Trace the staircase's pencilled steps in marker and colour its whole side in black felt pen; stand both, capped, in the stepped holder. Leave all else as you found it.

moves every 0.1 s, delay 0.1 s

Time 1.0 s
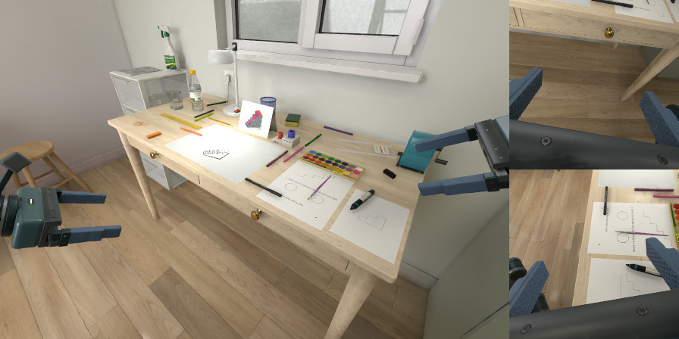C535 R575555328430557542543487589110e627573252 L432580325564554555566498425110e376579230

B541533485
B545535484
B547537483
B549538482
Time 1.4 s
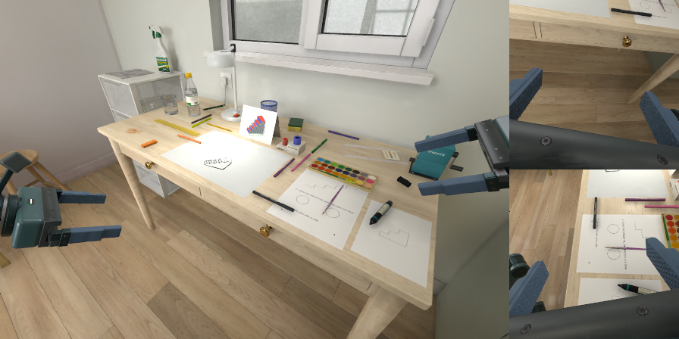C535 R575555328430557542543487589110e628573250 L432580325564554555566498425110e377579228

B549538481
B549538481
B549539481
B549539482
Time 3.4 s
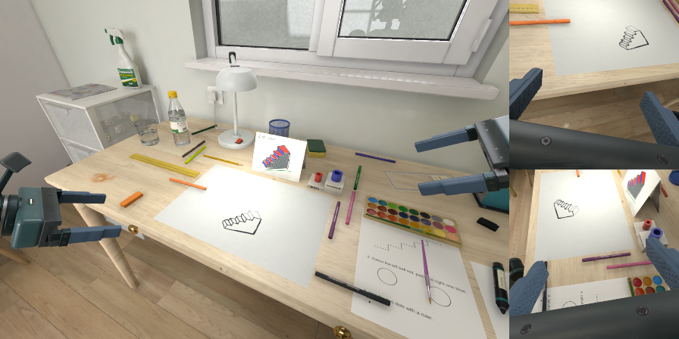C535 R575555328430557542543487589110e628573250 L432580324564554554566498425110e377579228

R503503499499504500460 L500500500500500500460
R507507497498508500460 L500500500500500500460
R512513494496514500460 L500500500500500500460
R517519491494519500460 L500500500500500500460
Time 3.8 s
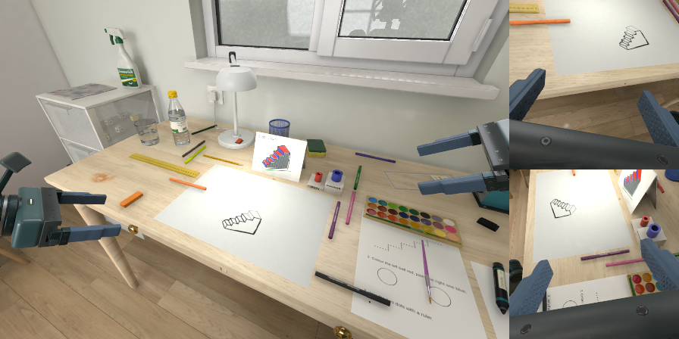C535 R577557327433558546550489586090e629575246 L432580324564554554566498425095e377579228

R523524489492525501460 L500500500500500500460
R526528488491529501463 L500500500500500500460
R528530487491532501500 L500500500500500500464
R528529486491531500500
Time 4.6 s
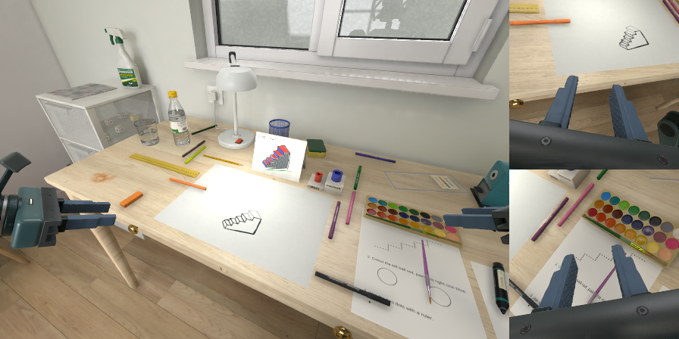C535 R597578317478571567596504528040e622588225 L432580324564554554566498425036e377579228

R529529483491532501500
R529529482491531500500
R528529481491531501500
R528529480491531501500
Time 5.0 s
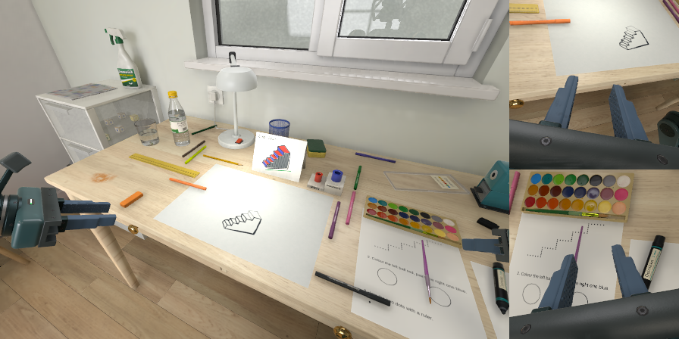C535 R609590310506579561598506483040e619591218 L432580324564554554566498425036e377579228

R524526483492527501500e503493492
R520522485492523500500e512483491
R515516489494517500500e513482494
R510510493496512500500e509488497
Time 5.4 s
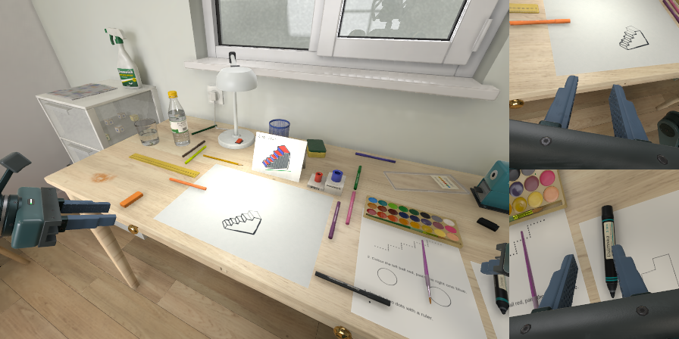C535 R619601302526586544584502446040e620589214 L432580324564554554566498425036e377579228

R504505497e504494499
R501501499
R500500500500500500500
R500500500
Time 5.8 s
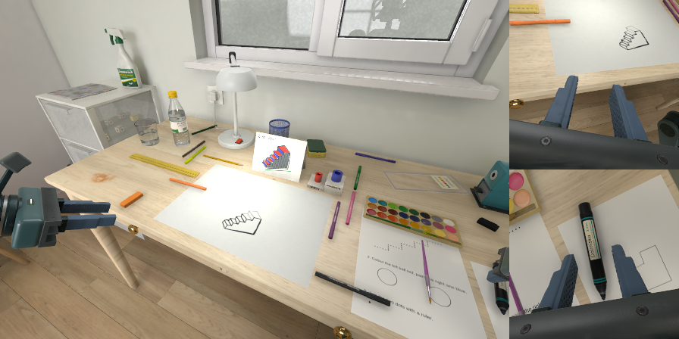C535 R622604300531587538577500437040e622586213 L432581324564554554566498425036e377579228

hold
R498501498
R495502497
R494502496
R495502496
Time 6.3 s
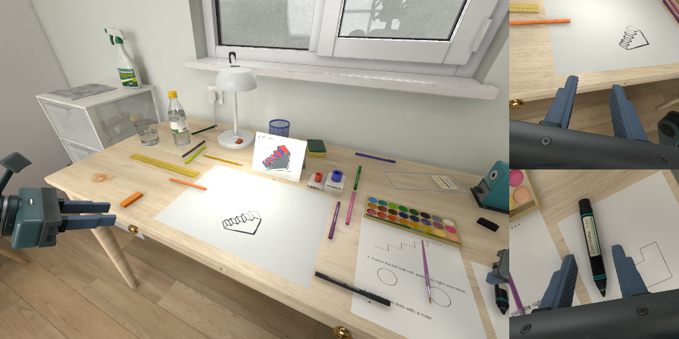C535 R621605299531587538577500437040e621587212 L432581324564554554566498425036e377579228

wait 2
R499500500
hold
R500500500
R500502500
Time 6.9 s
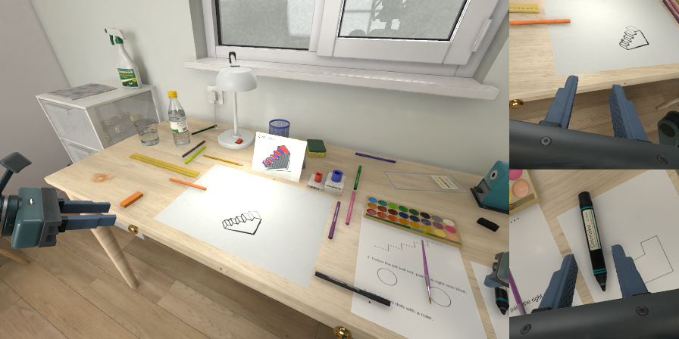C535 R620605299531587538577500437040e621587211 L432581324564554554566498425036e377579228

R500505500
R500506500
R500506500
R500506500
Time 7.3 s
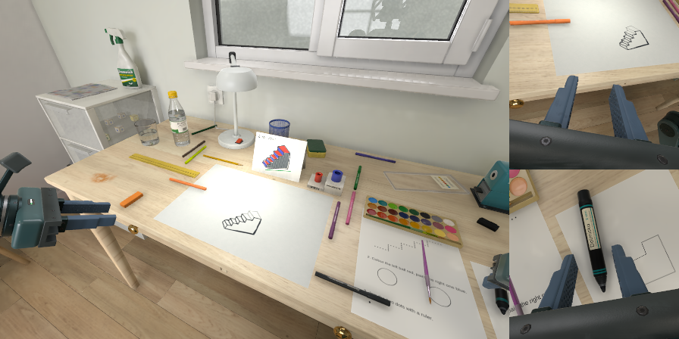C535 R620607299531587538577500437040e620587211 L432581324564554554566498425036e377579228

R500507500
R500506500
R500506500
R501506500
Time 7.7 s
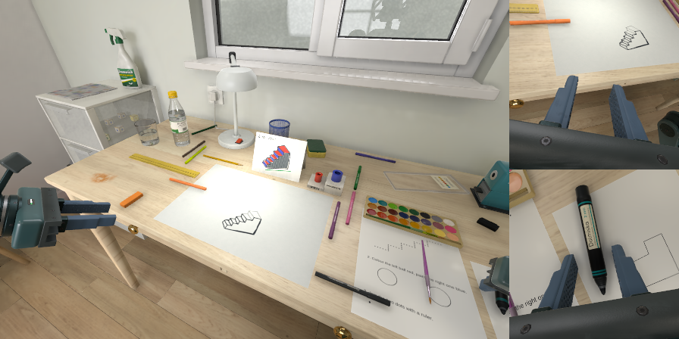C535 R620610299531587538577500437040e619588210 L432581324564554554566498425036e377579228

R501506500
R500500500
hold
hold
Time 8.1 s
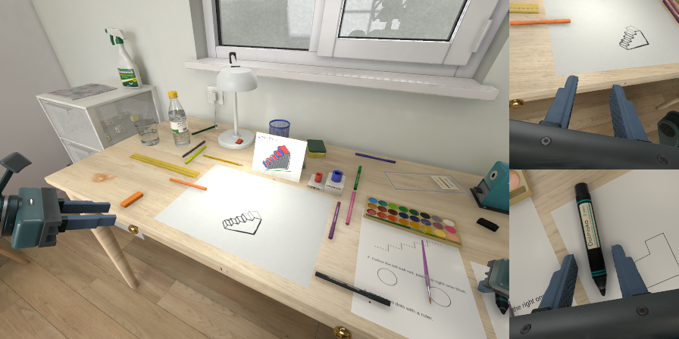C535 R620610299531587538577500437040e619588210 L432581324564554554566498425036e377579228

hold
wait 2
R501500499
R501499499500500500490
R500499500500500500490
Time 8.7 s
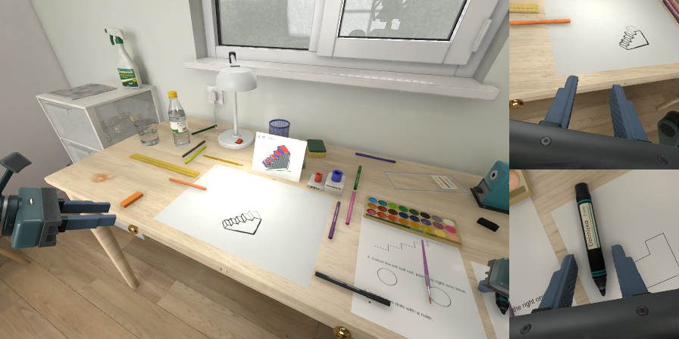C535 R620610298531587538577500437040e619588209 L432581324564554554566498425036e377579228

R500499501500500500460
R500500500
hold
hold
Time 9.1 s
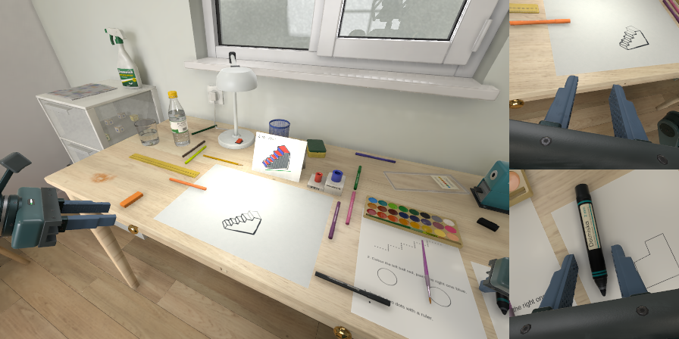C535 R620610298531587538577500437030e619588209 L432581324564554554566498425036e377579228

hold
hold
R500499500
R500495500
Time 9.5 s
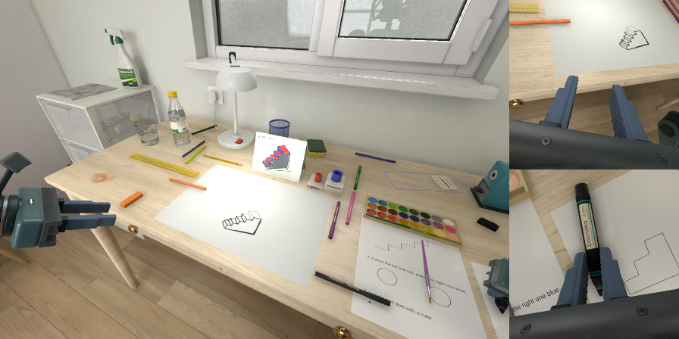C535 R620610298531587538577500437015e619588209 L432581324564554554566498425036e377579228

R500489500
R500484500
R499482500e510489506
R499487500e508490503
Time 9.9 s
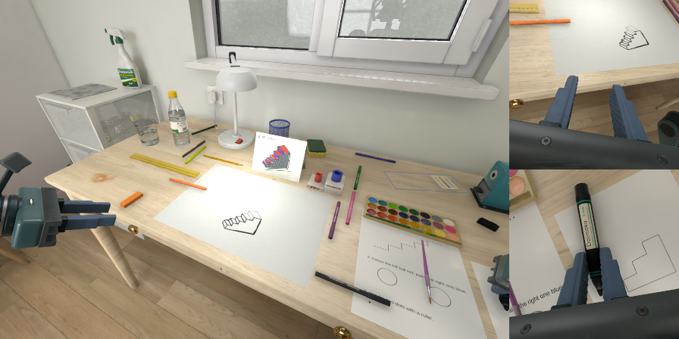C535 R620606298531587538577500437015e620587211 L432581324564554554566498425036e377579228

Re504495501
hold
hold
R494499502500496501500 L507500500497501499500
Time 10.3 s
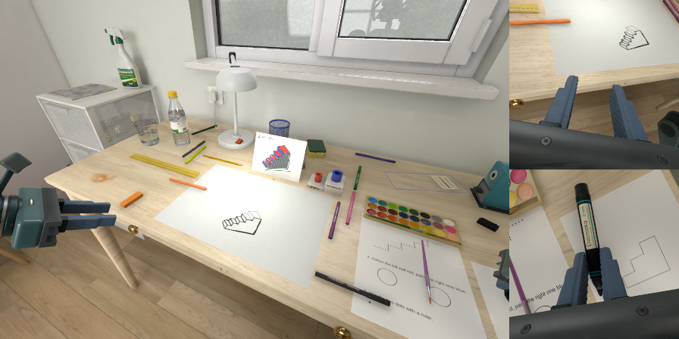C535 R620603298531587538577500437015e622585212 L432581324564554554566498425036e377579228

R487498505500491502500 L517501501492502497500
R477497508501484503500 L528503502487504496500
R469495509501479503500 L536504502483505494500
R463494510501477504500 L541504502480505493500e504499542
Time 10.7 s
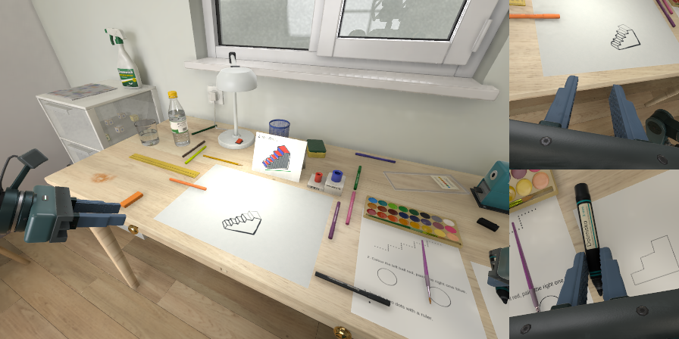C535 R613602301522588542587503450015e623584213 L441582325569558544562485423036e374573237

R461494511501476505500 L544504502479505493500e516516548
R459494511501474505500 L548505502477506493500e525523552
R453492512501470506500 L554504501474507492500e533522555
R448491513501466506500 L561504501471508491500
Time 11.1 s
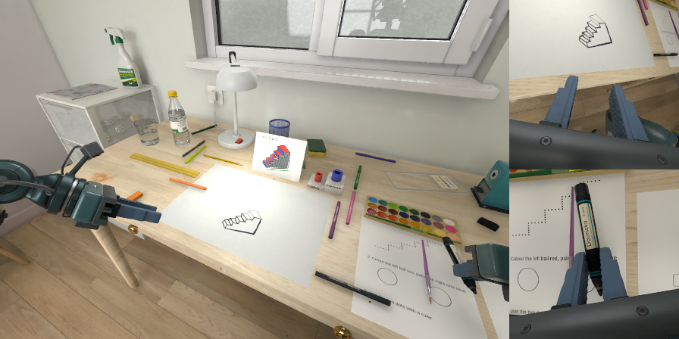C535 R599599305503588547597508478015e625582217 L456583325576560524555459427036e380578252

R445491513501464507500 L564504502470508490500
R444491513501464507500 L563503502470508490500
R447491512501466507500e510480537 L560502502471508491500
R451491510501468507500e501494539 L557501502472508491500
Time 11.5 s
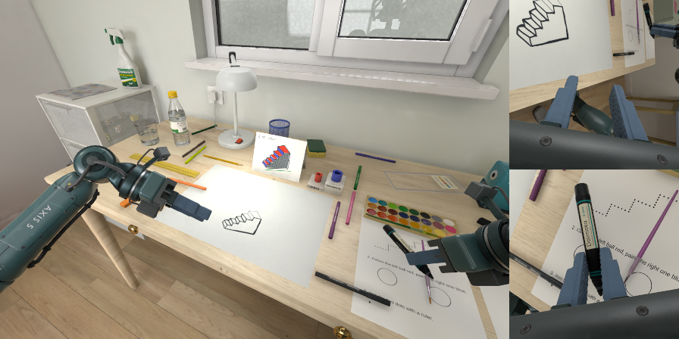C535 R574595310469586541593518533015e632572232 L485585326585550486538422451036e403587278

R452491509501469507500e490513543 L556501502472507491500
R454491509501470507500e481523547 L553501503473506492500
R455491509501470506500 L550501503475506492500
R460492508501473505500 L545500503478506493500
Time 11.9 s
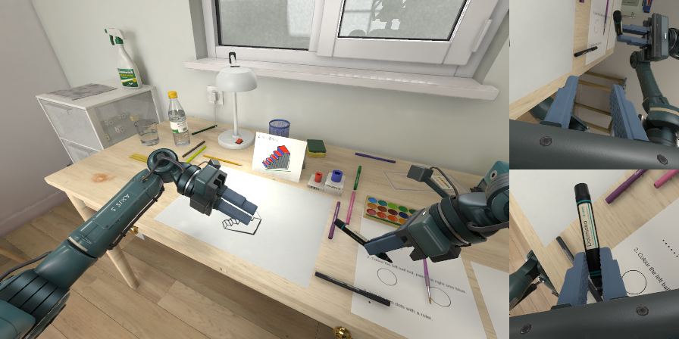C535 R554592314447582523568525569015e625579251 L507586327587528460523404483036e425589288

R470494505501480504500 L534500502483504494500
R481496503501487503500 L523499502488502496500
R490498501501493502500 L512500501494501498500
R496499501
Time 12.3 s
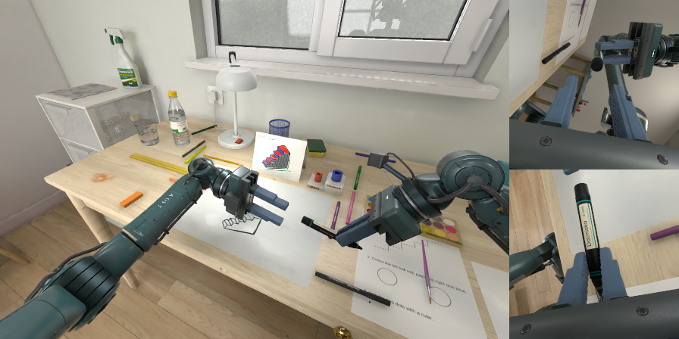C535 R543589316439578508545527585015e619583261 L520585328586511451515401504036e436589291

hold
hold
L504501499
L509502497
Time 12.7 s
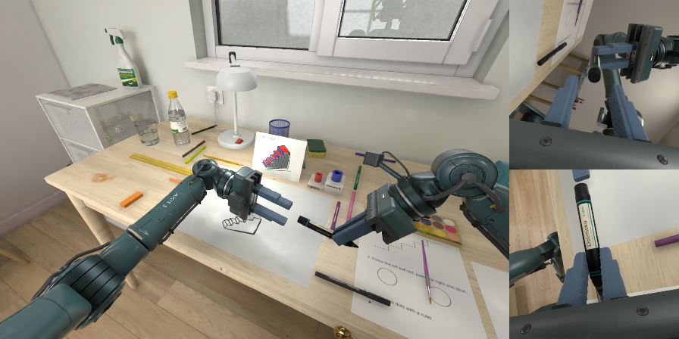C535 R542589316438578508545526585015e619583261 L521586328586511451515401504036e436589291

L516503493
L521503490
L525503487
L527504486
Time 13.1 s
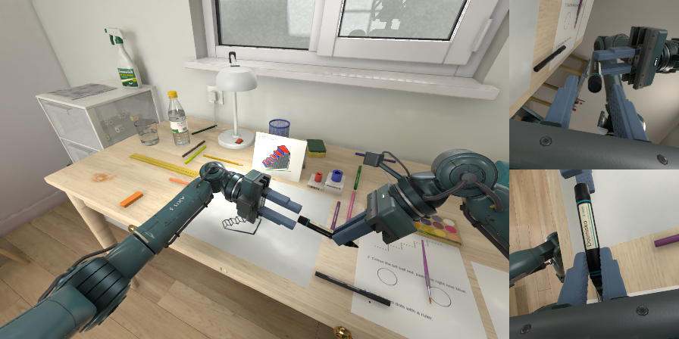C535 R542589316438578508545526585015e619583261 L526586326586511451515401504036e439590291

L522503488
L515502491
L507501496
hold
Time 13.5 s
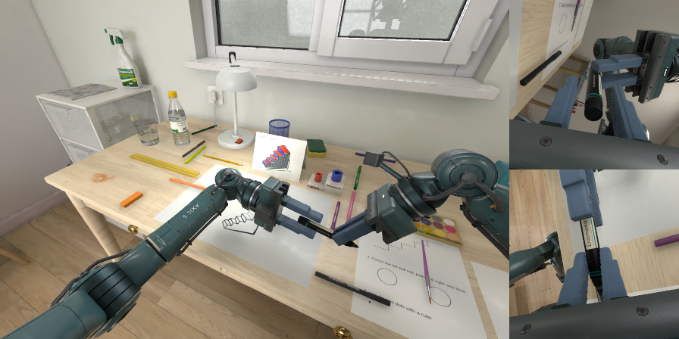C535 R542589316438578508545526585015e619583261 L535588321586511451515401504036e443592290

hold
L500500500500500500464
hold
hold
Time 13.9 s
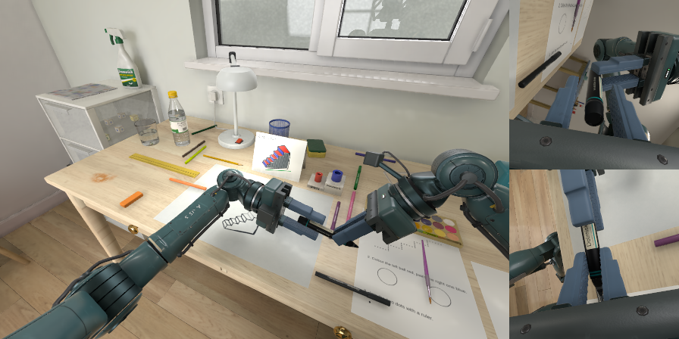C535 R542589316438578508545526585015e619583261 L536588321586511451515401504027e443592290

hold
hold
hold
hold
hold
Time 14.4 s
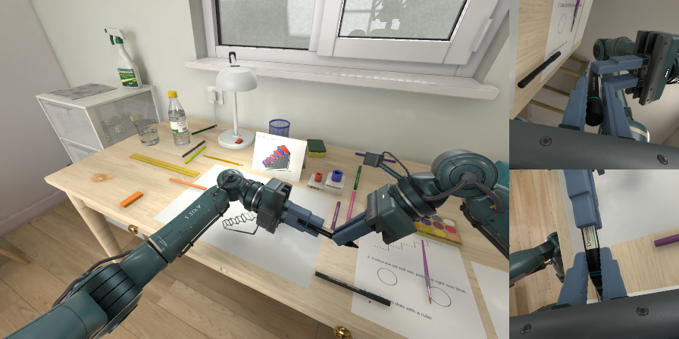C535 R542589316438578508545526585015e619583261 L536588321586511451515401504015e443592290

R500499500500500500525
hold
hold
hold
hold
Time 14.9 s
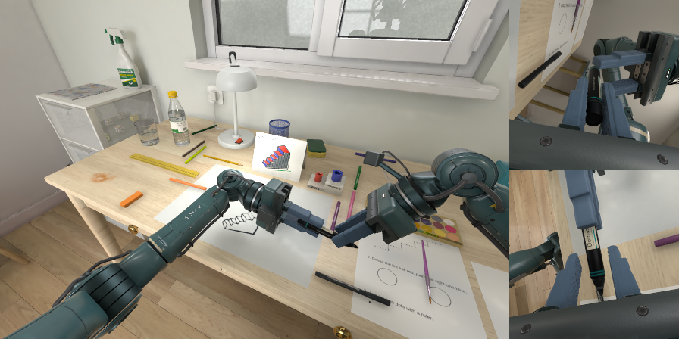C535 R542589316438578508545526585040e619583261 L536588321586511451515401504015e443592290

hold
R502498500
R505495499
R508491500 L499500501500499501500
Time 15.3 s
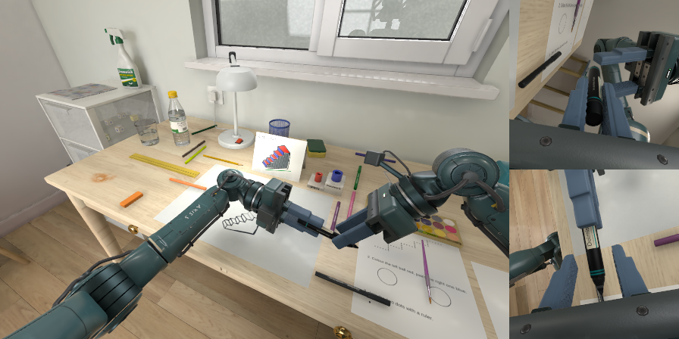C535 R543588316438578508545526585040e619582261 L536588321586511451515401504015e443592290

R511487502500502499500 L497500503500497503500
R512488508500506498500 L494499508500494506500
R510492515500510497500 L491498515500490510500
R505500523500514496500 L486498522499486515500e479492504
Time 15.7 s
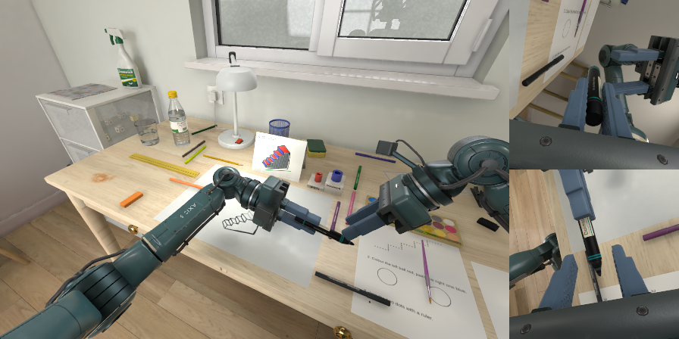C535 R548584319441580513552525582040e621579262 L534587324589519458523403506015e439591290

R500509530500518495500 L481498527499481519500
R497515535501521495500 L478497531500478521500
R496516536501522494500 L476496532500478522500
R496517536501522494500 L475496532499478523500
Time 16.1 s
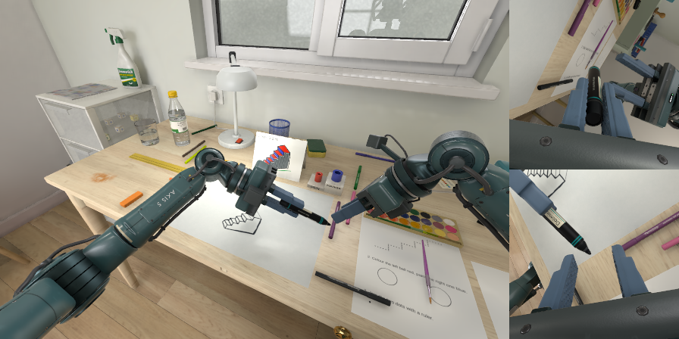C535 R547589333453584528574520564040e616580269 L525586336588544484547413517015e427584293

R496517536501522494500 L473496532499477524500
R496517536501522494500e476508521 L473496532499477523500
R496517536501522494500 L472496531499477523500
R496518536500522494500 L471496531499477523500
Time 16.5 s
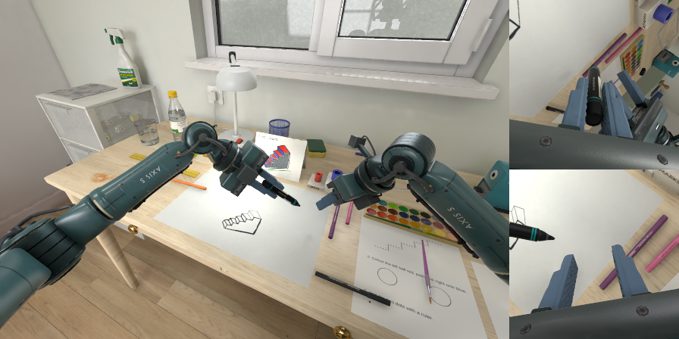C535 R545596348472587541592512538040e607583277 L514585349570571509564432536015e422570299

R497517536501522494500 L471495531499477524500
R497516533501521494500 L472495528499478522500
R497515528501519494500 L475494524500481519500
R497511522500515496500 L481496518500485515500
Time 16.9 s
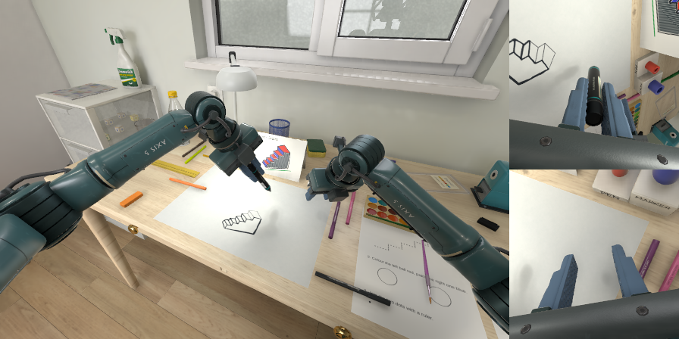C535 R544603361493588547600503509040e596583285 L503583361540588525567453557015e425557304

R498508516500510497500 L487497513499489511500
R500505509500506498500 L493498507499494507500
L496499503500498503500
hold
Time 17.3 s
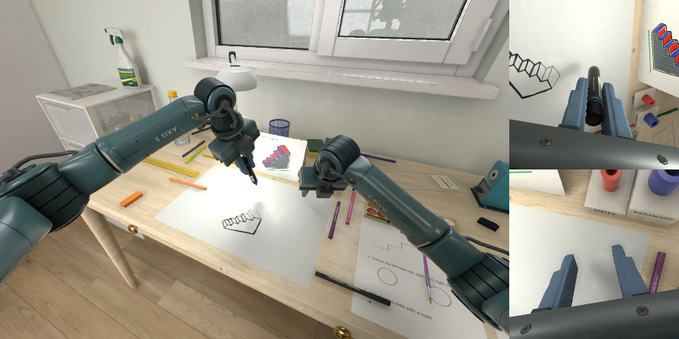C535 R544605366501588547600500499040e591583289 L499582365527592528566461565015e428552305

hold
hold
R500501500 L501502493
R500503500 L501505485
R500504500 L500508476
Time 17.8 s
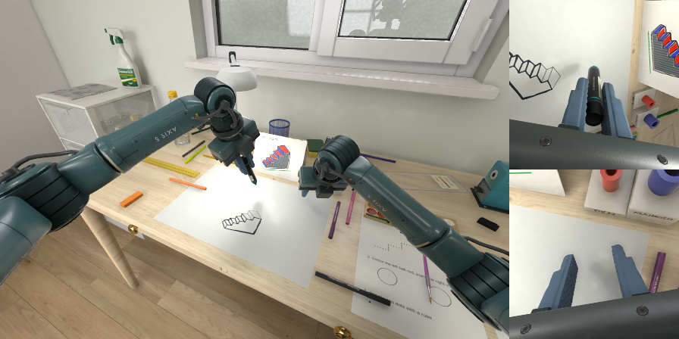C535 R544605366501588547600500499040e591583288 L499582363527592528566461565015e426553305

R500505500 L500510470
R500505500 L501511467
R500506500 L501511467
R500506500 L501510472
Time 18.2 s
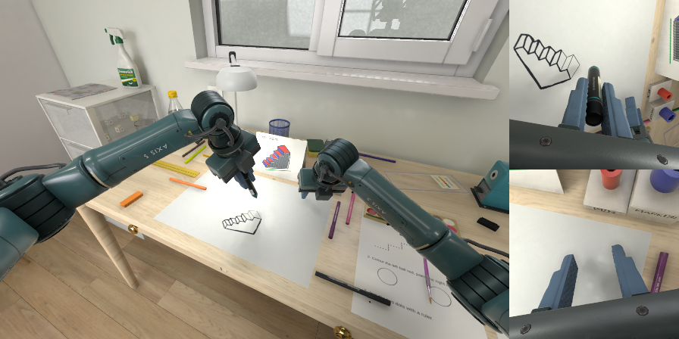C535 R544607366501588547600500499040e592584288 L499586350527592528566461565015e420558302

R500506500 L502509478
R500506500 L502508488
R500506500 L503505496
R500504500 L502502500
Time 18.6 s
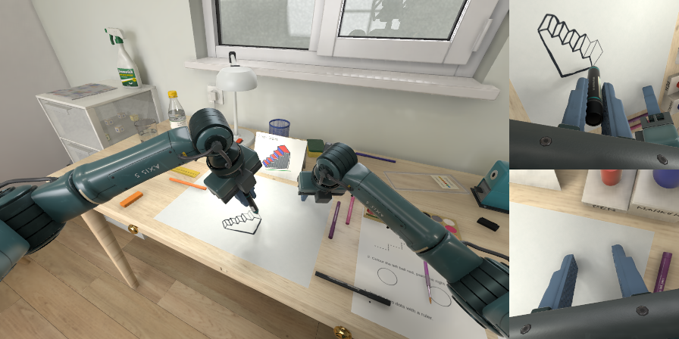C535 R544609366501588547600500499040e592585287 L500590343527592528566461565015e419560301

R500503500 L501501500
hold
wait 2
L501502501
L503504501
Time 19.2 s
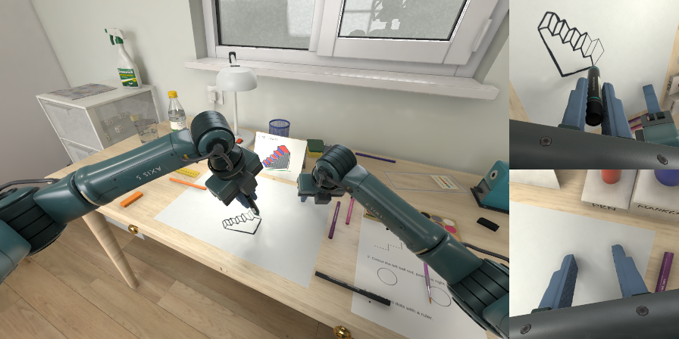C535 R544610366501588548600500499040e592585287 L500590343527592528566461565015e419560301

L504506500
L504506500
L503505501
L503505501
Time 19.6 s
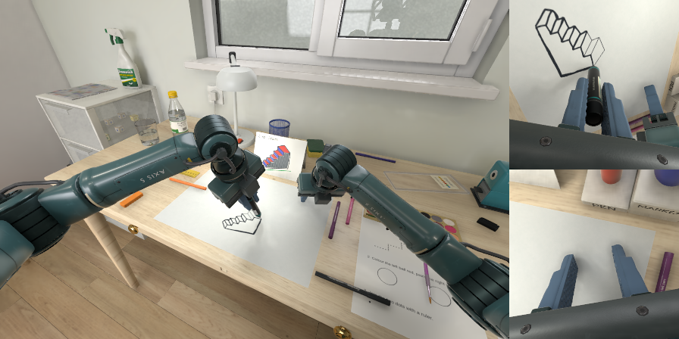C535 R544610366501588548600500499040e592585287 L502593343527592528566461565015e420561301

L503505501
L503505501
L503505501
R500500500500500500500 L499500500
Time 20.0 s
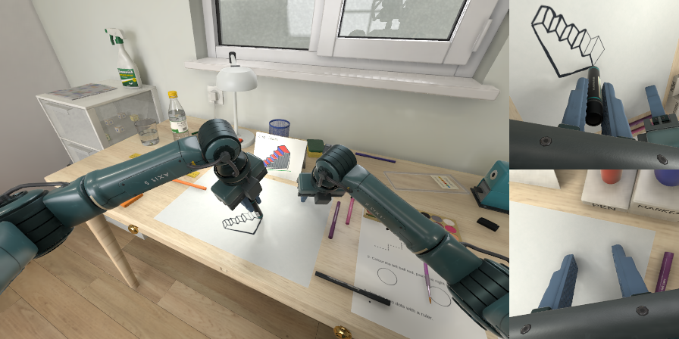C535 R544610366501588548600500499040e592585287 L503594343527592528566461565015e421562301

hold
hold
hold
hold
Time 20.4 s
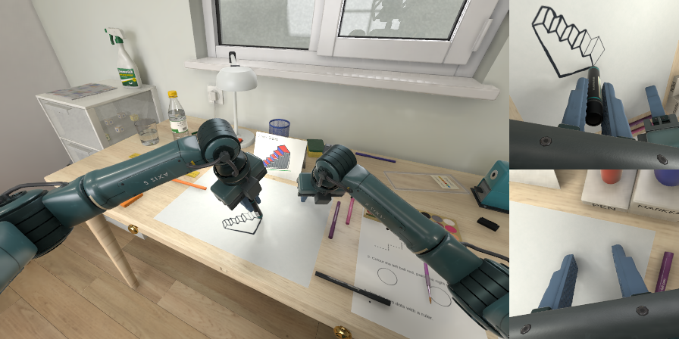C535 R544610366501588548600499499040e592585287 L503594343527592528566461565015e421562301

hold
R500503500 L500501500
R500505500 L500502500
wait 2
R500507500 L499503501
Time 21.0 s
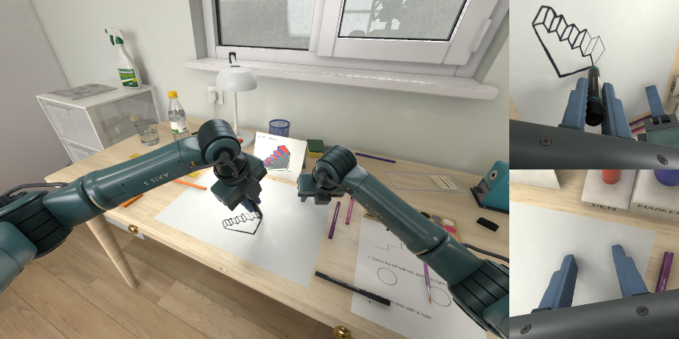C535 R544610366501588548600499499040e592585287 L503594343527592528566461565015e421562301

hold
R500508500 L498503504
L497503506
hold
